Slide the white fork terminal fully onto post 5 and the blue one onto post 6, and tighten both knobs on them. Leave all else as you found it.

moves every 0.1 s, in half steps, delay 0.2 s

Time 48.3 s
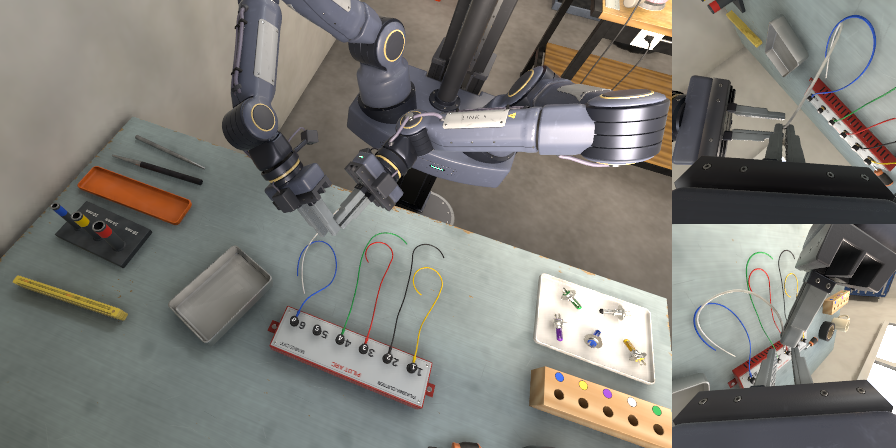C561 R509648326557569456566429475020e479585427 L513648331436531430565571472005e612591342

R466462449488492516500
R466458435485488520500
R468458429481488523500
R470468429477488525540
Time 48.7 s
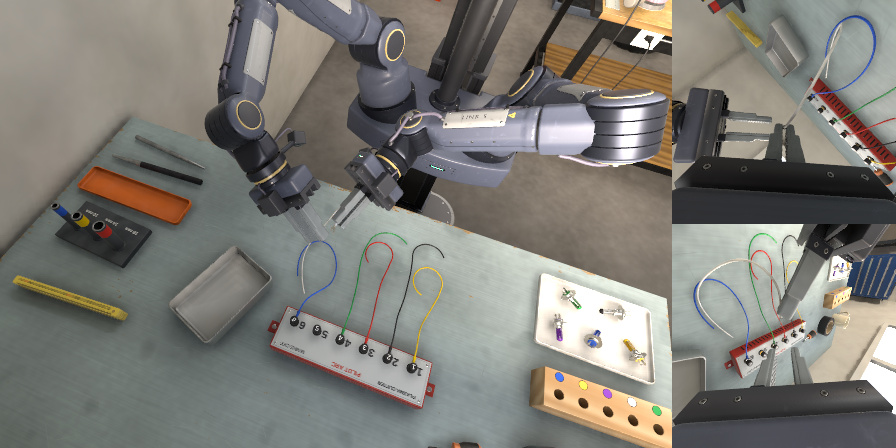C561 R502641317554571454573434483020e480587420 L513648331436531430565571472005e611591342

R472484433477486527540
R474512441477486527540
R476538447477486529540
R479560455477486527540 L502502500498500498500
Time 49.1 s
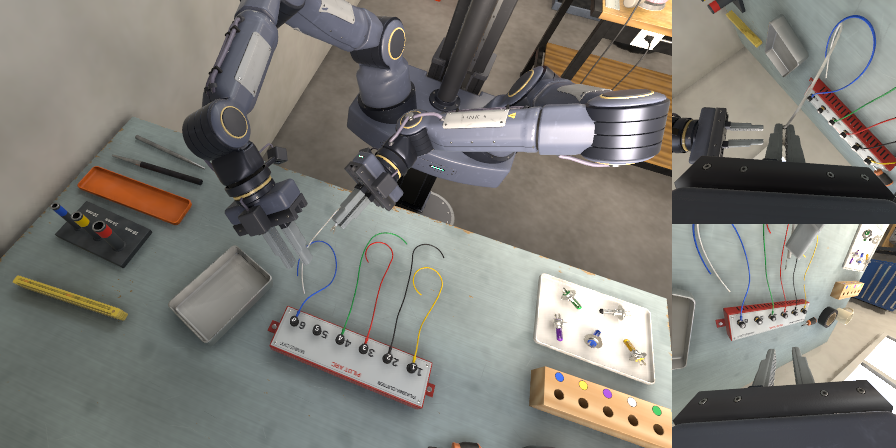C561 R495637302546572448585447501037e483593409 L513648331436531430565571472005e611591342

R483570460477486527540 L502506496498500494500
R481578463477488527537 L500514486496500488500
R483576462477488527500 L497524478493500482500
R483574464479488527500 L497534470491498474500
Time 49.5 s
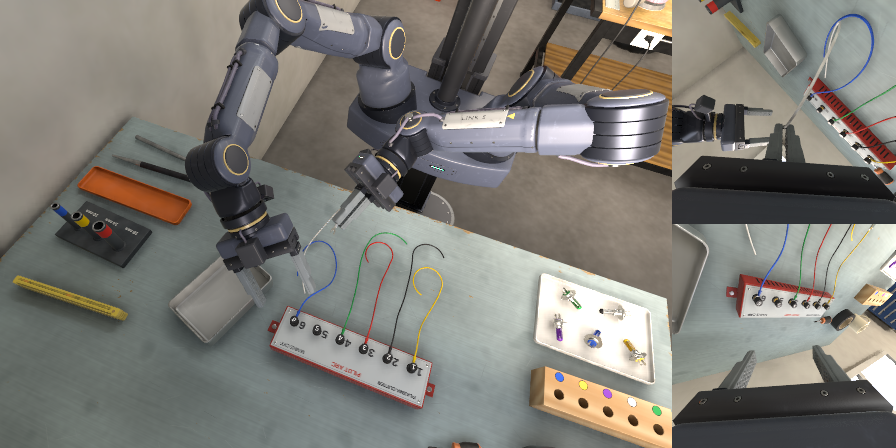C561 R491650293538571440592466518095e481601404 L513649330437532430567568471005e611591342

R485572466479486525500 L499540462489498468500
R487564472481488523500 L499544458487498466500
R489558480485492518500 L499546456487498464500
R496546490488494514500 L499546458487498464500
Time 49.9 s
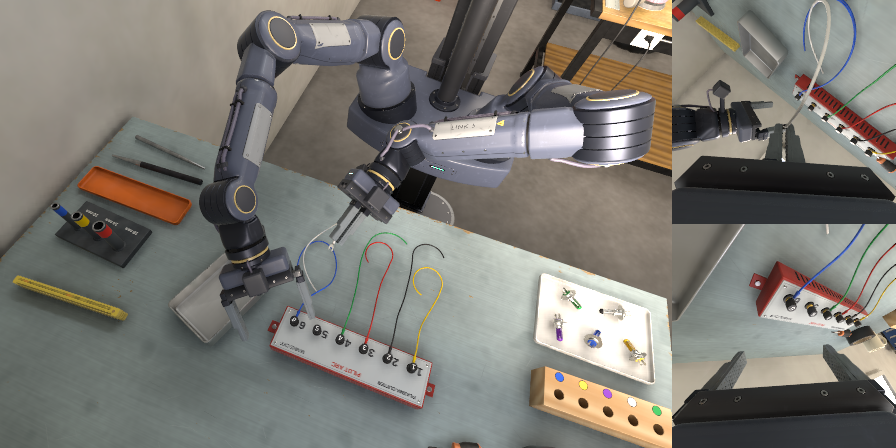C561 R487666285532567433594486531110e479612400 L512657323444539426579552467005e606592342

R500534496490496510500 L499544460487498466500
R500524500494496506500 L499544458487498466500
R500514502496498504500 L499542456489498466500
R502506502 L497540458489498468500
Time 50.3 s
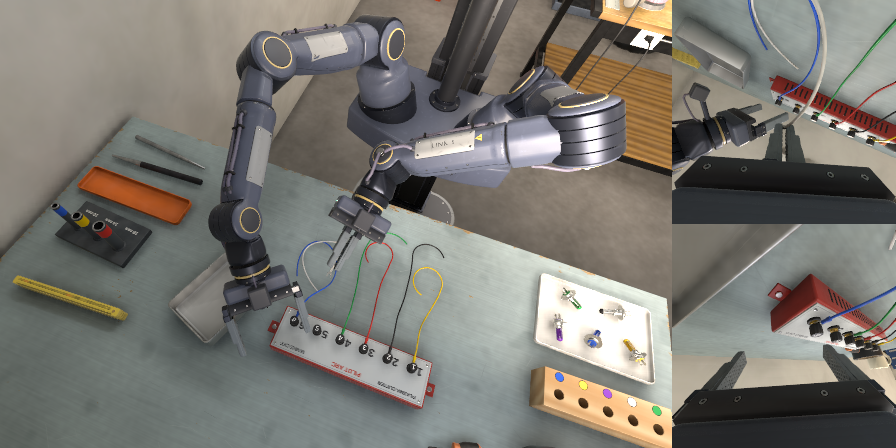C561 R486675282528564429593498535110e478617400 L511667313456544422590526465005e598596343

R504502502 L495538458491498474500
L493530458493500482500
L491520460496500490500
L491514466498500494500
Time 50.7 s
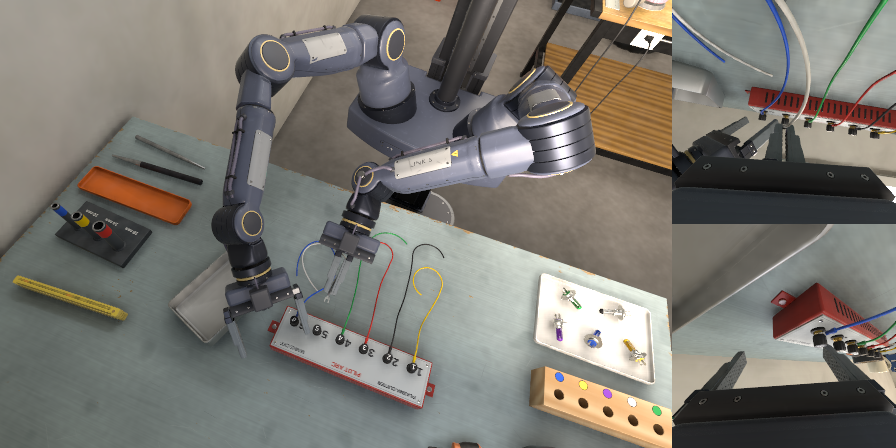C561 R486677282528564428593500536110e477618400 L510676304467547418594504465005e591601343

L493508478
L498504484
L500500492
hold
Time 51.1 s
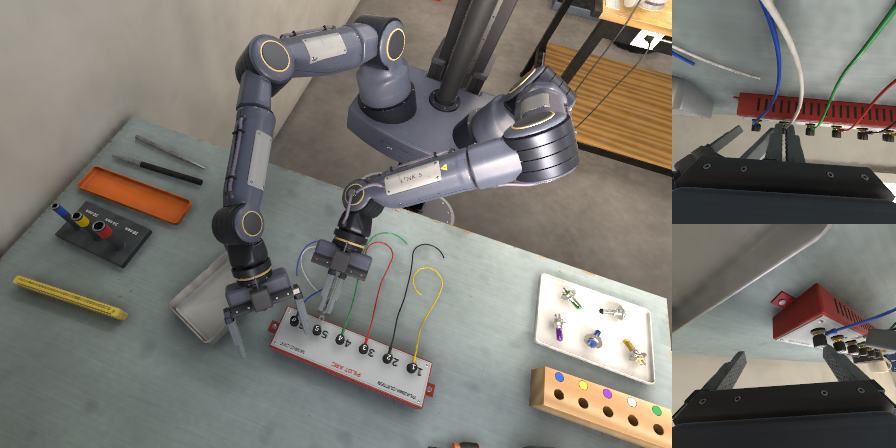C561 R486677282528564428593500536110e477618400 L508679297469547417594500465005e589604343

hold
hold
hold
L502498500
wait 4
R506500496500498500500 L500498500
R510502488500496500500 L498496498
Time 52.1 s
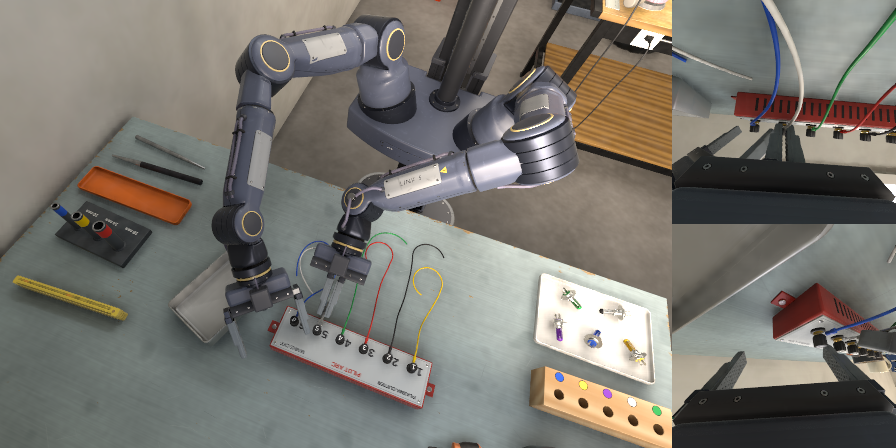C561 R486677282528564428593500536110e477618400 L508679296469547417594500465005e589605343

R515506480500494500500 L498498496
R517506475500494500500 L500498496
R515506478500494500500 L502500494
R512502484 L500498494
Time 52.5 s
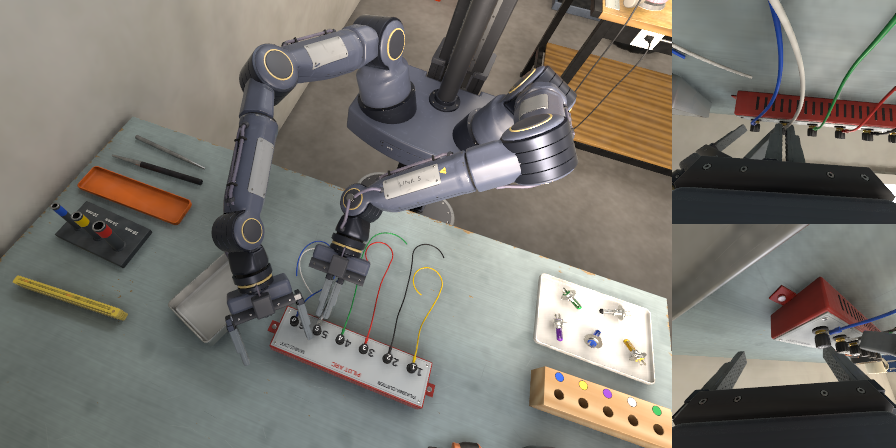C561 R488678278531564430592500539110e480622395 L507679296469547417594500465005e589605343

R508500492 L500498494
L500498496
R502498502 L500498498
hold
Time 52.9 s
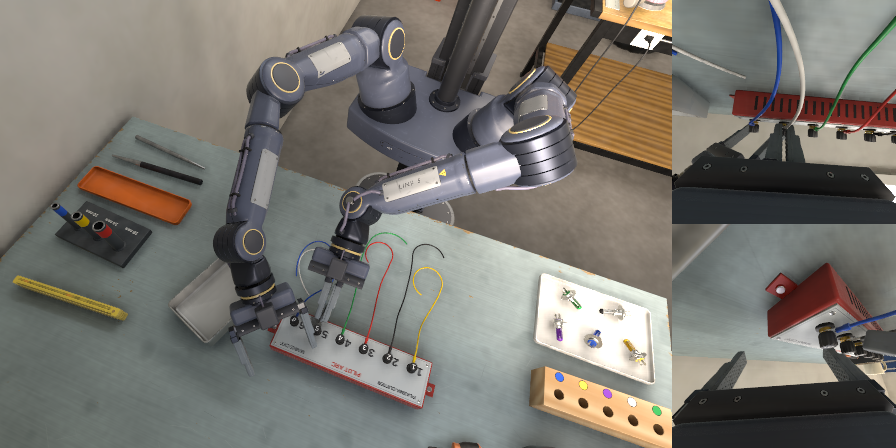C561 R489679276532564430591500541110e482624393 L507679294469547417594500465005e589605342

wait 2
L502500498
L500500494
L500500494
L500498494
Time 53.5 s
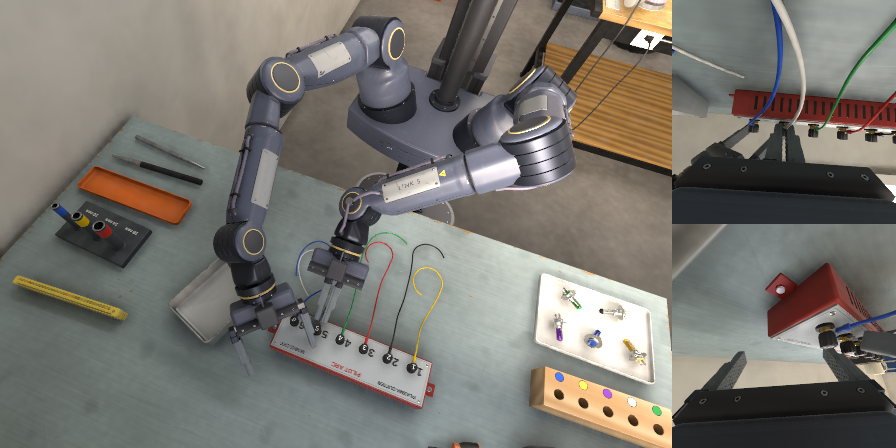C561 R489679276531564430591500541110e482624393 L506679294469547417594500465005e589606342

hold
hold
hold
R510498504
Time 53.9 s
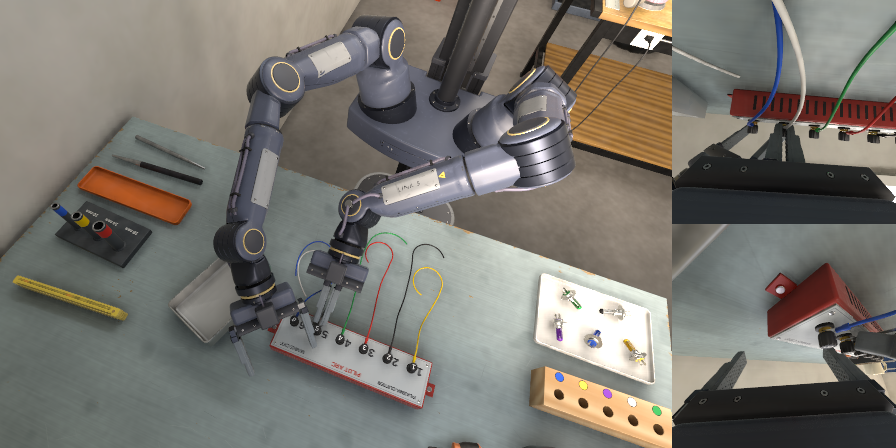C561 R489679276531564430591500541110e482624393 L506679293469547418593500465005e589606342

R516498508 L502498500
R510498514
R503498520
R499500528
R497498530
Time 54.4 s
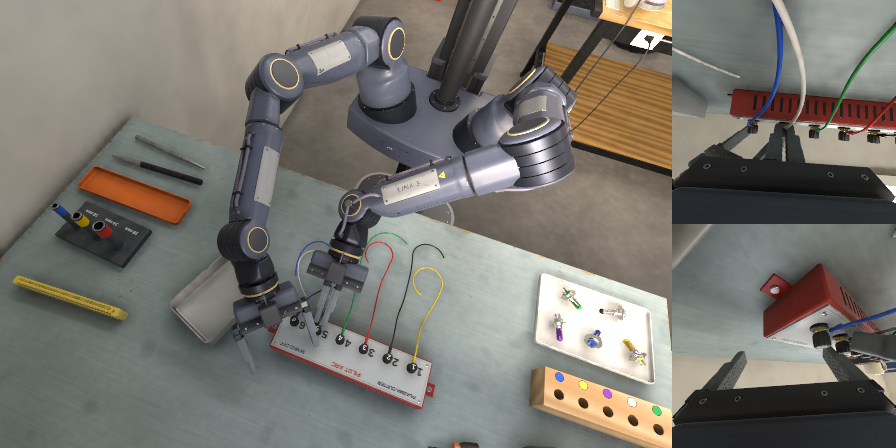C561 R490679277531564430592500540109e481622395 L506679293469547417594500465005e589606342

R499498530
R497498526
R496498514
R496498498
